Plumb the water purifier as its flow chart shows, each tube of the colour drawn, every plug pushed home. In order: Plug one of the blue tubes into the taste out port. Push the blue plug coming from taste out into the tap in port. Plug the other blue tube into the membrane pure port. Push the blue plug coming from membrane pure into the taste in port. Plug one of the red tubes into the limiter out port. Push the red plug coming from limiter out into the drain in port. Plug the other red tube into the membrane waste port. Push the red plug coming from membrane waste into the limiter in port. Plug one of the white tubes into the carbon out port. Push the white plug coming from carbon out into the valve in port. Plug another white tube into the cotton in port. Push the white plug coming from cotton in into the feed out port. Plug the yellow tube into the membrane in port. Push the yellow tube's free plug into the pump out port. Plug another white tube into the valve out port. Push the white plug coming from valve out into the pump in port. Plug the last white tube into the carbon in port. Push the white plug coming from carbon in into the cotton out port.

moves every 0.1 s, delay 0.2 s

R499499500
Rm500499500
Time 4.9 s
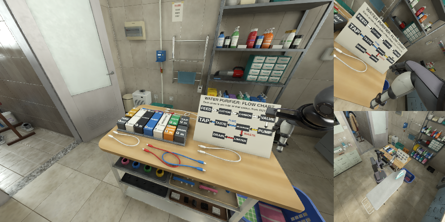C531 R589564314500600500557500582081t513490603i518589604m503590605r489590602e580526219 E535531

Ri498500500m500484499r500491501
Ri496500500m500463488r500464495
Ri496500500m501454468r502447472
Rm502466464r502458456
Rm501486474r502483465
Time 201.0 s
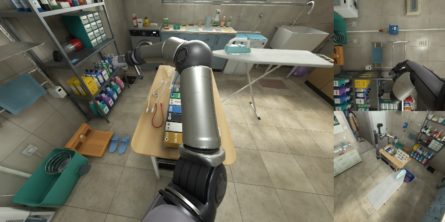C548 R433572394460569560409468475014t515521590i514558591m505537562r492534555e516529320 E446548

R523522526513532478500e489508505
R530529517507531473500e488510506
R531531506502529470500e488512507
R529529495495525469500e488515509
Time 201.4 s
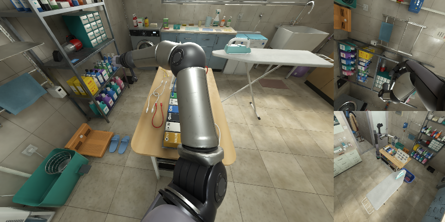C548 R437574407495553584401489501014t515521590i514558591m505537562r492534555e513531321 E446548

R520523486489519471500e491520511
R511512483484512478500e494523513
R504501486482506488500e498525514
R503492492482502496500e503524513
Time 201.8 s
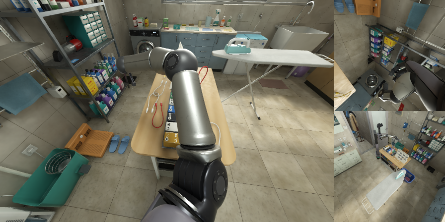C548 R448584407538549579408524530014t515521590i514558591m505537562r492534555e510536323 E446548

R506488497482500501500e506523511
R512487501482498504500e507521511
R517489503482498505500e509520508
R522491503483497506500e510519509
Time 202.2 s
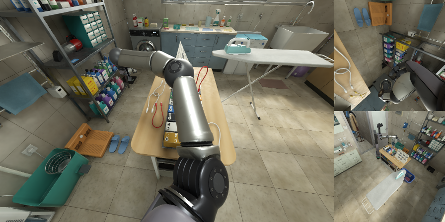C548 R449584404547560565412539527014t515521590i514558591m505537562r492534555e510544328 E446548

R525493503483496507500e511517507
R528495503483496508500e511516506
R530496502484495508500e512514505
R530498501485495508500e510513505
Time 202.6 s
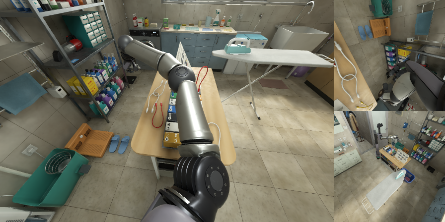C548 R456581404540575552409538516014t515521590i514558591m505537562r492534555e513550331 E446548

R529499501487495508500e511512503
R527500500488495508500e509511502
R525500500490495508500e509509502
R523500499492495508500e509508503
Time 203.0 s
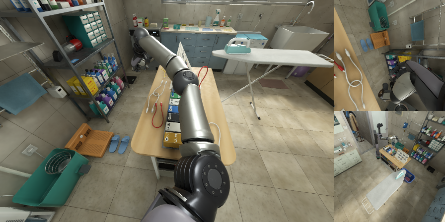C548 R465581405529587539405530504014t515521590i514558591m505537562r492534555e517555332 E446548

R520500499493495507500e507507501
R517501498494496506500
R514500498495497505500
R510500498497498504500
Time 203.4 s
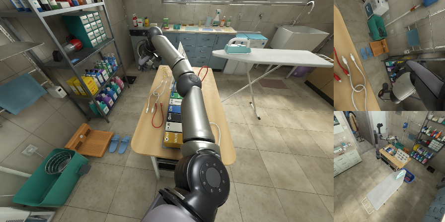C548 R473581405519593531402521495014t515521590i514558591m505537562r492534555e520558333 E446548

R507499498
hold
hold
hold
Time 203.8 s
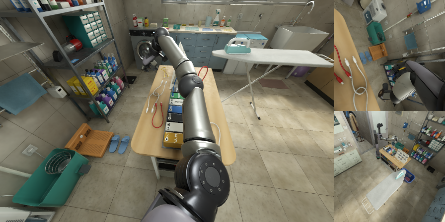C548 R477582405513595527402516491014t515521590i514558591m505537562r492534555e522559333 E446548

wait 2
R499507499t499501500i500498500
R499516499t500507498i501493497m500500498r500500499
R499532499t500503499i500498499m499500500r499500500
R499545499t501508497i501493497m500500498r500500498
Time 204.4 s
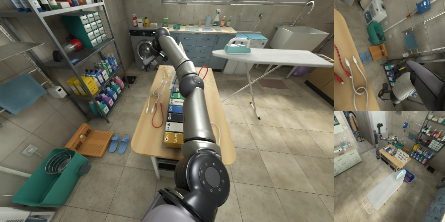C548 R477582405513595527402516491014t514521590i514557591m505537562r492534555e522559334 E446548

R500556499t500499501i500500501m500500501r500500501
R500561498t501503499i501495499m500500499r500500499e516526502
R500563498t500496502i499504502m500500502r500500501e513525500
R500563498e509523500
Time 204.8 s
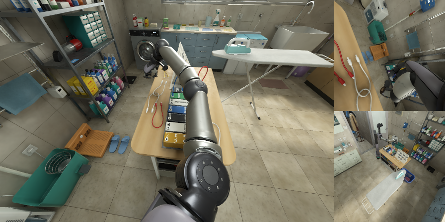C548 R477596405513595527402516492004t515527588i515551589m505537561r491534554e528565334 E446548

R500563498e504521500
R501563498e501522500
R503561499
R507557499
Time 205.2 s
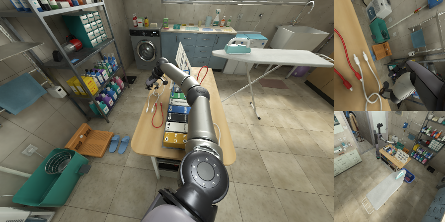C548 R477618405513595527402516491009t515524590i515555591m505537563r491534555e531573334 E446548

R516545500
R525532501500500500500
R528517502
R526507501
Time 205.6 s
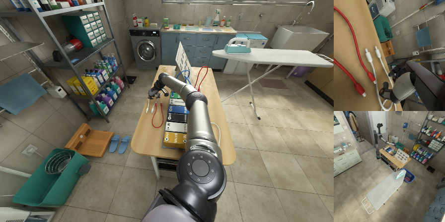C548 R479638405513595527402516491010t515524590i514555591m505537563r491534555e531580334 E446548

R516501500
R508499499
hold
hold
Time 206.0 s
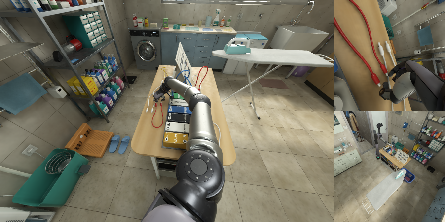C548 R488643406513595527402516491010t515524590i514555591m505537563r491534555e535581333 E446548

hold
hold
R499499499
R498499499
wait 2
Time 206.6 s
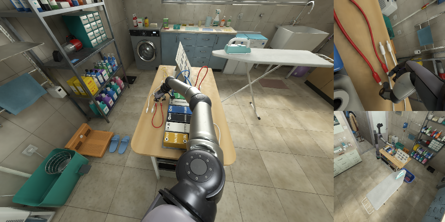C548 R488643406513595527402516491010t515524590i514555591m505537563r491534555e535581333 E446548

hold
R501505496501501503500
R502511493501502506500
R503518491501502507500
R503520491501502507500
